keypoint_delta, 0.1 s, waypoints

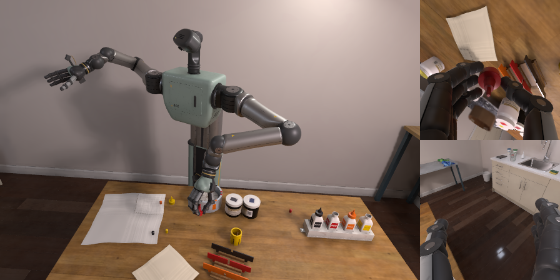R -741 398 1217, -62 34 -71, -76 -3 65, 126, tips 0 -75 145, 23 74 147, 0 74 147, -23 74 147. L -7 783 787, -20 87 -46, 81 41 42, 31, tips 0 24 145, 23 -18 146, 0 -24 147, -23 -18 146. Base. Camera 1007, 2 49 87, 100 -5 0

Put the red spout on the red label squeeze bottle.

R500501500499499501499499501 L587500481514494492548507492t500496499i500501500m500507499r500500500 B501500500
